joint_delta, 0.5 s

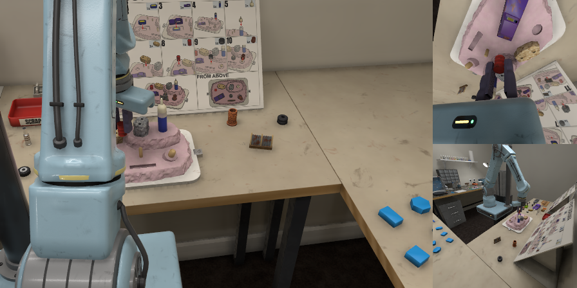R joints -79 28 8 118 -17 41 25, 96 436 104, 0 0 -100, -83 57 0, 17. Torso joints 506. Camera 134 -321 631, 17 77 -61, 98 -18 4

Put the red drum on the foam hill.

R384556458442529499638496
